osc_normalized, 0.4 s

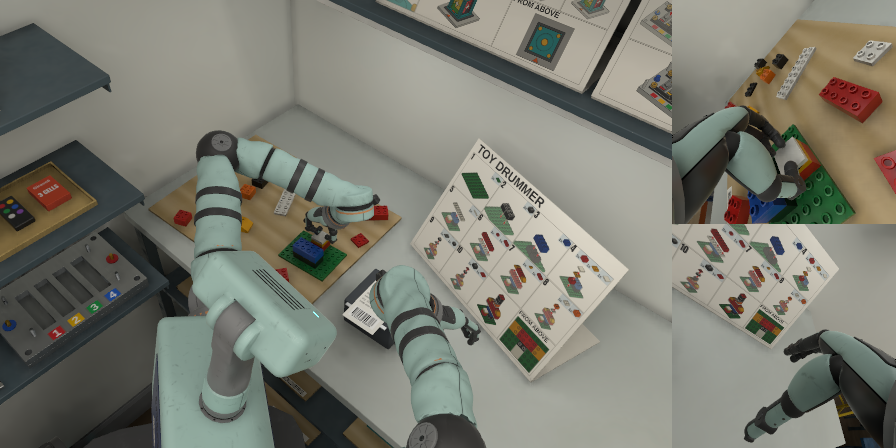R 461 85 186, 0 0 -100, 100 0 0, 81, tips 13 -10 103, 18 89 104, 3 90 105. L 329 496 46, 0 0 -100, 66 -75 0, 11, tips 14 -22 90, 15 -55 91, 5 -36 62. Base. Camera 134 -476 1140, 16 67 -73, 98 -22 1

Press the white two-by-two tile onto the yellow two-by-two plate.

[-0.001, -0.002, 0.000, 0.000, 0.000, 0.000, -1.00, 0.000, 0.000, 0.000, 0.000, 0.000, 0.000, 0.000, 0.000, 0.000, -0.005, -0.004, -0.063, 0.000, 0.000, 0.000, 0.91, 0.001, -0.024, -0.011, 0.009, 0.039, -0.012, 0.005, 0.001, -0.018, 0.000, 0.000, 0.000]
